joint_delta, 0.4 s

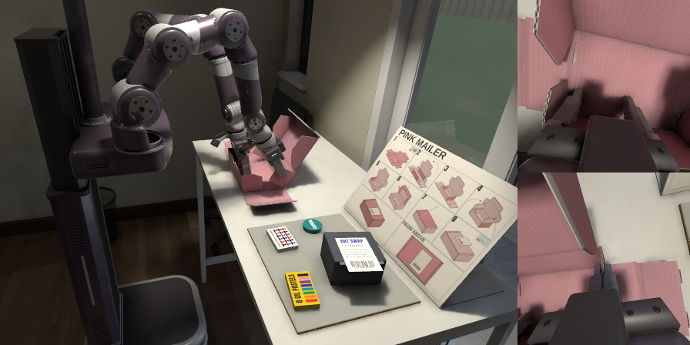R joints -12 35 29 104 23 -16 -10, 497 -119 883, 47 -1 -88, -1 -100 0, 6. L joints -24 27 52 86 -45 6 67, 415 46 837, 21 -1 -98, -4 -100 0, 75. Torso joints 747. Base. Camera 65 -1095 1433, 30 84 -46, 95 -32 4

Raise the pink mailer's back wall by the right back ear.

R467487583522456345589494 L500508528463491505516501 T499 B500500500
